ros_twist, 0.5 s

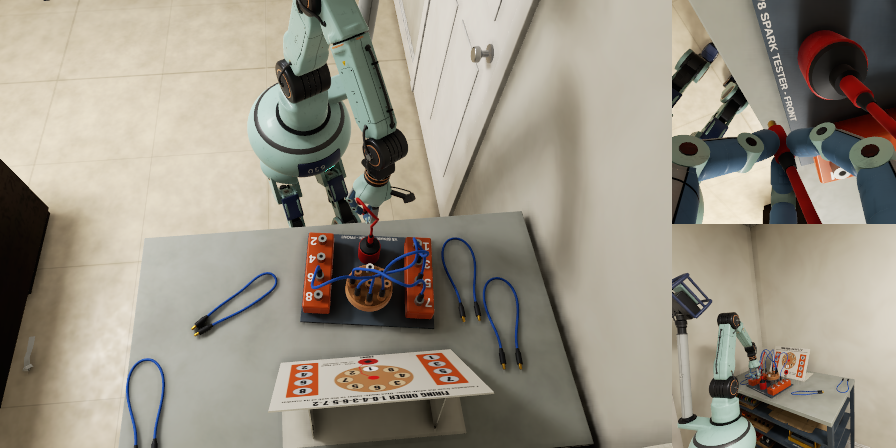R 365 -11 133, -1 -13 -99, 28 -95 12, 7, tips 0 -12 142, 10 5 142, -10 5 142. Base. Camera 906 -359 1213, -44 21 -87, 44 90 0

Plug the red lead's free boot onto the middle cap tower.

twist: {linear: {x: 0.175, y: 0.055, z: 0.054}, angular: {x: -0.19, y: -0.15, z: -0.13}}
gripper: {position: 0.028}
thumb: {thumb_x: 0.000, thumb_y: 0.000, thumb_z: 0.000}
index: {index_x: -0.002, index_y: 0.000, index_z: -0.002}
middle: {middle_x: 0.000, middle_y: 0.000, middle_z: 0.000}
cmd_vel: {linear: {x: 0.000, y: 0.000}, angular: {z: 0.000}}
